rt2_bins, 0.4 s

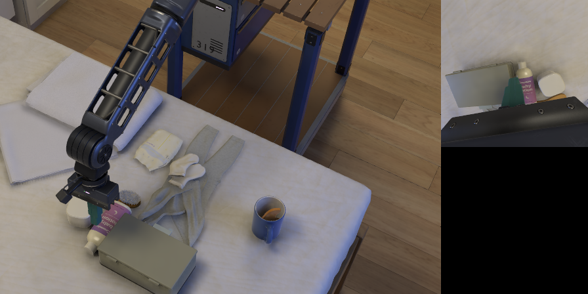R 1157 67 136, 16 11 -98, 4 -99 -10, 0. Camera 1863 683 1548, -58 -26 -77, -48 87 7

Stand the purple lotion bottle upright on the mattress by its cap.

0 138 120 76 128 133 126 169
